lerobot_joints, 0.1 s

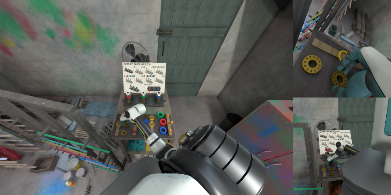R joints 8 5 97 29 -74 -39, 463 -191 828, 1 0 -100, 77 64 1, 30, tips 15 24 124, 24 69 125, 6 70 125, -10 41 58, -21 41 53. Torso joints 433. Base. Head -40 45. Camera 54 -55 1538, 54 -45 -71, -64 -77 0
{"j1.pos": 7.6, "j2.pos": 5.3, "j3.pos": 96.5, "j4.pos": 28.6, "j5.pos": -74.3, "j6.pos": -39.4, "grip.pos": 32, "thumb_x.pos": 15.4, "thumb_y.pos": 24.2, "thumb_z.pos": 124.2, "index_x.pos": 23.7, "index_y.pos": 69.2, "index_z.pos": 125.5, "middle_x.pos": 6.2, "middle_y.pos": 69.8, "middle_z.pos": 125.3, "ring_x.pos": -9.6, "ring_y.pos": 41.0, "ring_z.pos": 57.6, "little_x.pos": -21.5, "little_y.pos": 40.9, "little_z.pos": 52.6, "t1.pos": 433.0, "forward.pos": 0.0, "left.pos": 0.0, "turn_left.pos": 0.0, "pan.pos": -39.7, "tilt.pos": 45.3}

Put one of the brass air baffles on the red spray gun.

{"j1.pos": 12.4, "j2.pos": 6.3, "j3.pos": 94.8, "j4.pos": 29.4, "j5.pos": -77.2, "j6.pos": -38.2, "grip.pos": 16, "thumb_x.pos": 16.0, "thumb_y.pos": 37.9, "thumb_z.pos": 120.8, "index_x.pos": 22.8, "index_y.pos": 62.7, "index_z.pos": 123.9, "middle_x.pos": 6.2, "middle_y.pos": 62.2, "middle_z.pos": 123.1, "ring_x.pos": -10.6, "ring_y.pos": 41.9, "ring_z.pos": 55.9, "little_x.pos": -21.5, "little_y.pos": 41.9, "little_z.pos": 50.8, "t1.pos": 433.1, "forward.pos": 0.0, "left.pos": 0.0, "turn_left.pos": 0.0, "pan.pos": -39.7, "tilt.pos": 45.3}
